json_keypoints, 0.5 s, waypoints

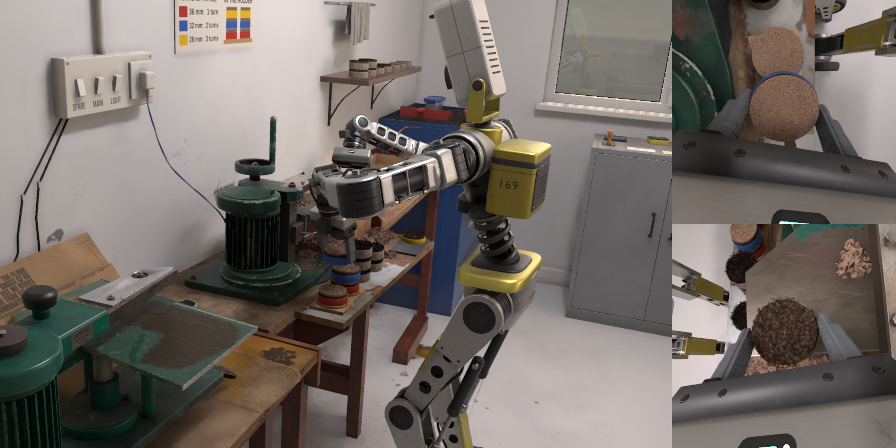R 449 -82 990, -17 62 -77, 96 27 -1, 74. L 298 243 912, -6 -26 -96, -97 23 0, 74. Base. Camera -474 1751 1518, 44 -85 -30, -88 -47 5
{"right": {"points": [470.1, -156.4, 1082.3, 403.6, -95.0, 990.5, 494.6, -69.8, 990.0]}, "left": {"points": [304.9, 274.2, 1027.5, 251.5, 254.0, 911.8, 343.5, 232.4, 911.8]}, "base": [0.0, 0.0, 0.000]}

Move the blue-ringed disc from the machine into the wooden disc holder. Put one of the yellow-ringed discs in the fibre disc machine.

{"right": {"points": [476.3, -151.1, 1080.1, 413.1, -88.4, 988.3, 498.4, -64.7, 988.4]}, "left": {"points": [302.7, 276.7, 1019.8, 252.1, 258.1, 903.8, 337.9, 235.5, 903.9]}, "base": [0.0, -0.2, -0.001]}
